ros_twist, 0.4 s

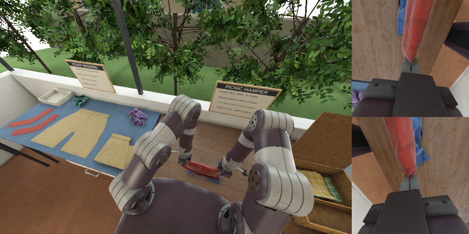R 313 -195 183, 0 0 -100, 100 -3 0, 6. L 317 49 184, 0 -1 -100, -100 3 0, 7. Base. Head 15 48. Camera 18 19 960, 64 17 -74, 26 -97 0

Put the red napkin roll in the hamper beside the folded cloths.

right_twist: {linear: {x: 0.000, y: 0.001, z: 0.000}, angular: {x: 0.00, y: 0.00, z: 0.00}}
right_gripper: {position: 0.006}
left_twist: {linear: {x: 0.000, y: 0.001, z: 0.000}, angular: {x: 0.00, y: 0.00, z: 0.00}}
left_gripper: {position: 0.006}
cmd_vel: {linear: {x: 0.000, y: -0.017}, angular: {z: 0.000}}
head: {pan: 0.00, tilt: 0.00}
